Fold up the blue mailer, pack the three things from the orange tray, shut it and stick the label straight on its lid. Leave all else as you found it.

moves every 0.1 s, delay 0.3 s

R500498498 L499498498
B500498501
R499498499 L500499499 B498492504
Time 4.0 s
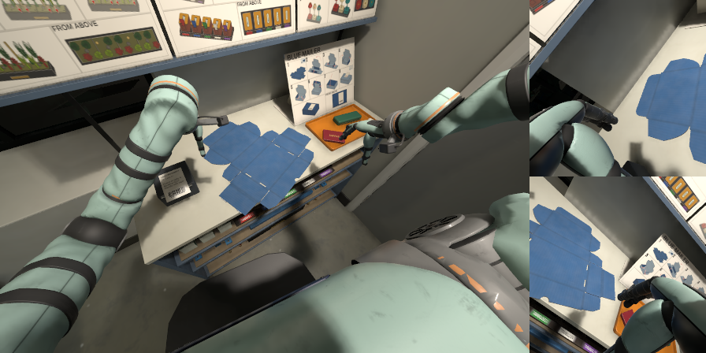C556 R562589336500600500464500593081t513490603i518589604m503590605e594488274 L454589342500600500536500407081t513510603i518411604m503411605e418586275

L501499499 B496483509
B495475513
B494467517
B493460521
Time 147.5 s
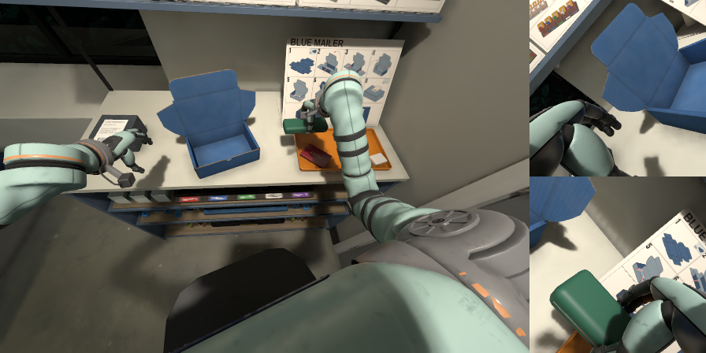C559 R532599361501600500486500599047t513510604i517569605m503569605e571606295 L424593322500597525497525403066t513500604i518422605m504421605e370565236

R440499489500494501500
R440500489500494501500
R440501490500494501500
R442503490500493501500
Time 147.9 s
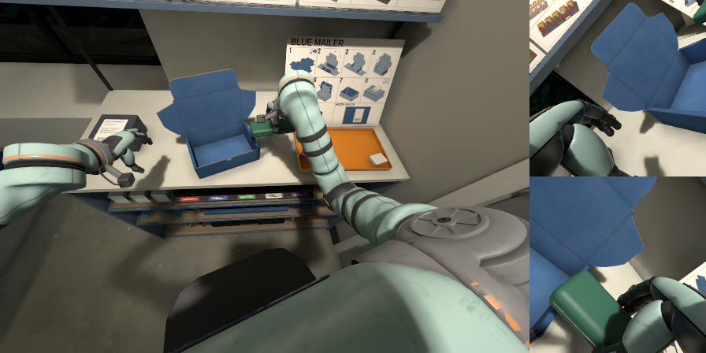C559 R505599357501600500478500598047t512510604i517569605m503569605e555605300 L424593322500597525497525403066t513500604i518422605m504421605e371565236

R444505491500492501500
R454507493500492501500e487486511
R467507495501492501500e497487512
R485504498e501493507
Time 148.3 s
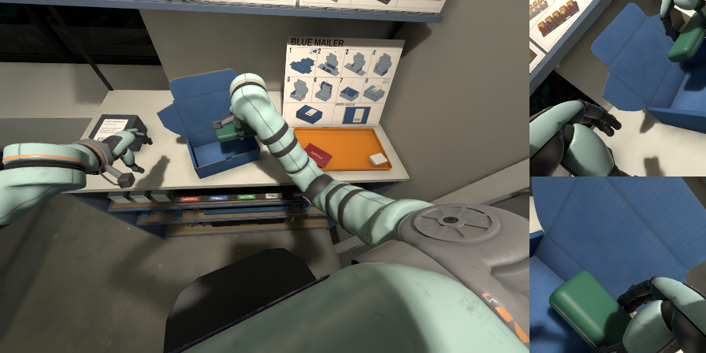C559 R479601354501600500468501595047t512510604i517569605m503569605e539602303 L424593322500597525497525403066t513500604i518422605m504421605e371565236

R498501499500498501500
hold
hold
R501498500500500501500
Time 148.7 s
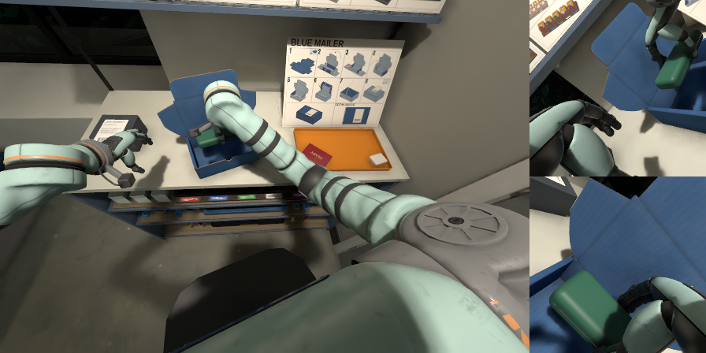C559 R467604352501600500460500592047t512510604i517569605m503569605e535598306 L424594322500597525497525403066t513500604i518422605m504421605e371565236

hold
R501507500
R501522499
R502533499
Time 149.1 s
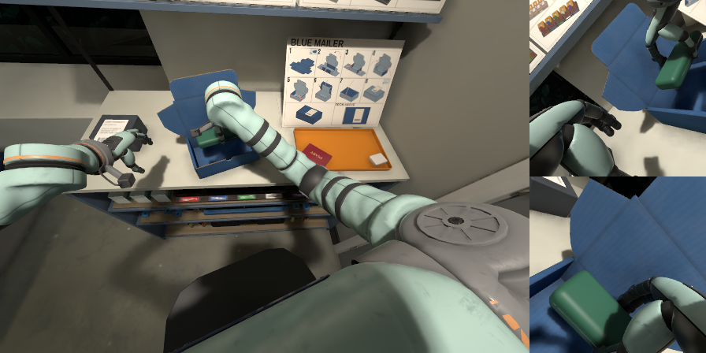C559 R467604352500600500460500592047t512510604i517569605m503569605e536598307 L424594322500597525497525403066t513500604i518422605m504421605e371565236

R502537499
R502533499
R501524499
R501513499
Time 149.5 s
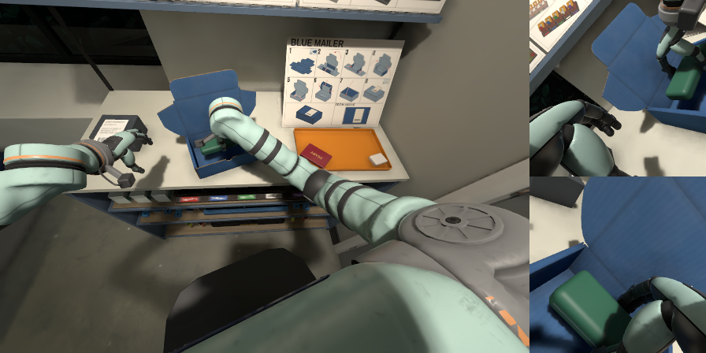C559 R467615353500600500460500592047t512510604i517569605m503569605e539600305 L424594322500597525497525403066t513500604i518422605m504421605e371565236

R501504500
hold
R501498499
hold
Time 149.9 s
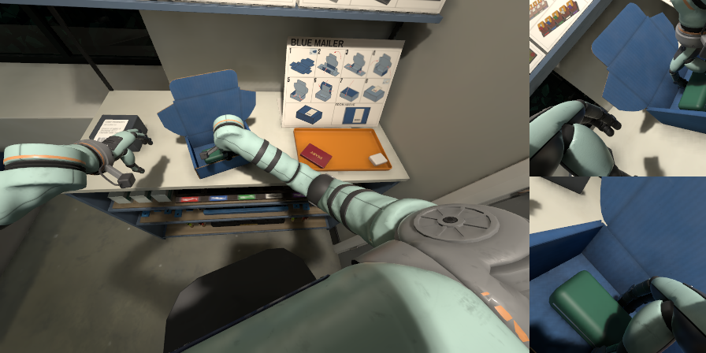C559 R467625352500600500460500591047t512510604i517569605m503569605e542603303 L424594322500597525497525403066t513500604i518422605m504421605e371565236

hold
hold
R502498500
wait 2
R501498499
hold
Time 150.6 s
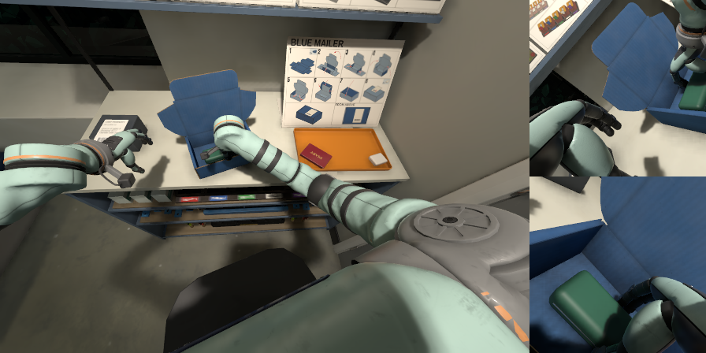C559 R467625353500600500460500592047t512510604i517569605m503569605e542603303 L424594322500597525497525403066t513500604i518422605m504421605e371565236

Rt501517498i500490499m500493499
Rt500506500i500497500m500498500
Rt500499500i500501500m500501500
Rt500499500i500501500m500501500
Rt500499500i500502500m500502500
Rt500498500i500502500m500502500
Rt500497500i500503500m500503500
Ri500502500m500502500
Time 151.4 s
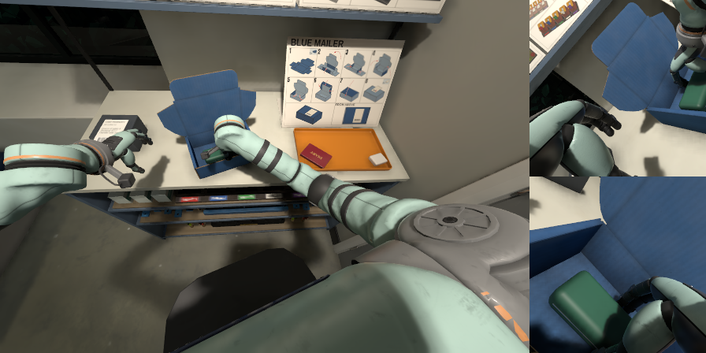C559 R467625353500600500460500592050t512507604i517570605m503570605e542603303 L424594322500597525497525403066t513500604i518422605m504421605e371565236

R501497499i500501500
R501486499t501500500
R501474499t501501500e494493507
R501463499e490490509
R501457500e486489509
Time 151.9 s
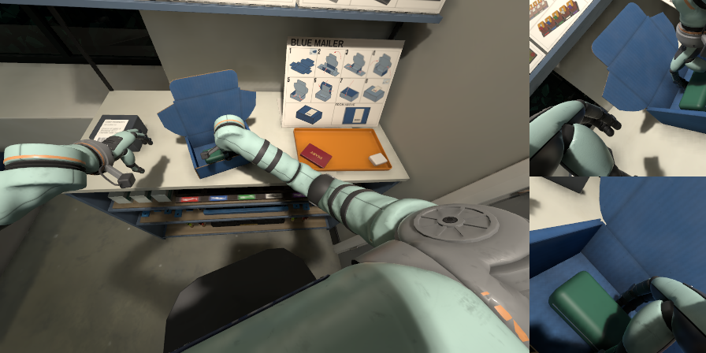C559 R467625353500600500460500592056t512505604i517573605m503573605e542603303 L424594322500597525497525403066t513500604i518422605m504421605e371565236

R500461500
R500471499
R501484499
hold
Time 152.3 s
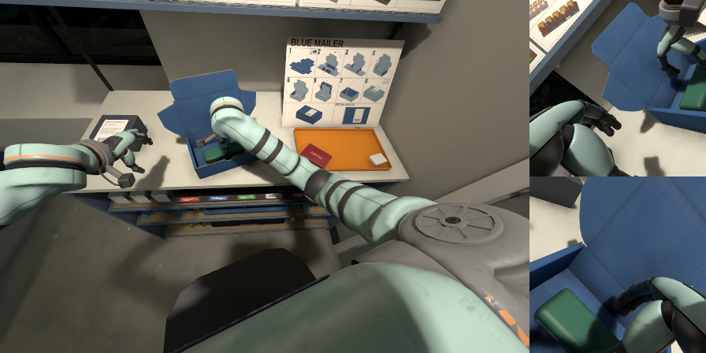C559 R467610353500600500460500592055t512505604i517573605m503573605e539599306 L424594322500597525497525403066t513500604i518422605m504421605e371565236

hold
R501498499
R502498499500502500500t500498500i500503500m501503500
R506497499500510500500t500492500i500508500m501508500e497500499
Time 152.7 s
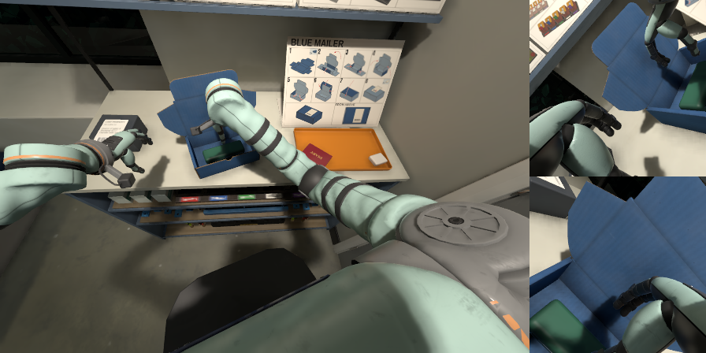C559 R467603353500600500460500592055t512505604i517573605m503573605e535597307 L424593322500597525497525403066t513500604i518422605m504421605e371565236

R514497499500518500500t500487500i500513500m500513500e499500500
R531497501500522500500t501487499m500513500e505507494
R549498503500523500500i500506499e507517483
R558499504500521500500i500503499
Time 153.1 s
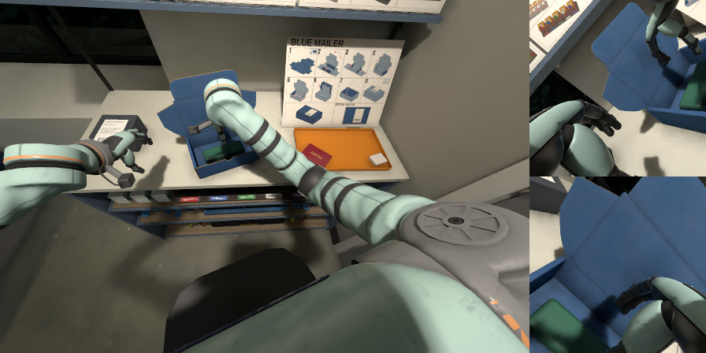C559 R469602352500600500469500595065t512501605i517578605m504578606e535598306 L424593322500597525497525403066t513500604i518422605m504421605e371565236

R560500504500518499500
R560501504500516498500
R560502504500515499500e520512488
R561502504500514499500e523509490
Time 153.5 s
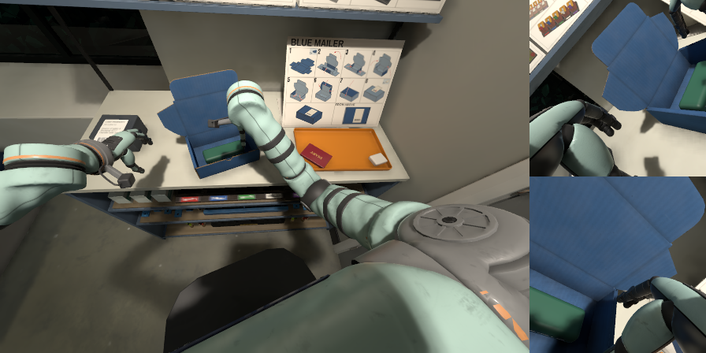C559 R489602354499600500501500600081t513491604i517586605m504589606e538604300 L424593322501597525497525403066t513500604i518422605m504421605e371565236

R561502503500514499500e523508490
R561502502500514499500e523507491
R560502500500515499500e523506491
R559503498500517499500e521505490
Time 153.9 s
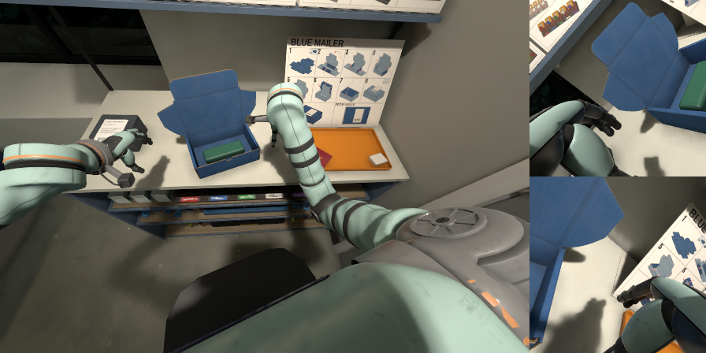C559 R515603355499600500523500597081t513490604i517587605m504589606e546610294 L424593322501597525497525403066t513500604i518422605m504421605e371565236

R556504495500518499500e517504489
R544505491500518499500e504506487
R530505489500517499500e495506488
R516503492499511499500e496503494
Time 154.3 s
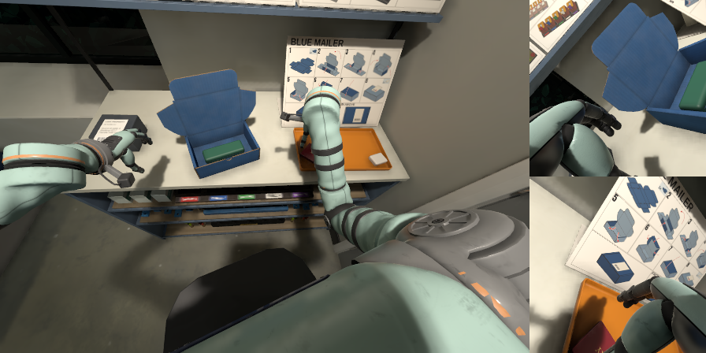C559 R541605355499600500546500589081t513490604i517587605m504589606e555613289 L424593322500597525497525403066t513500604i518422605m504421605e370565236

Re499500499
hold
hold
hold
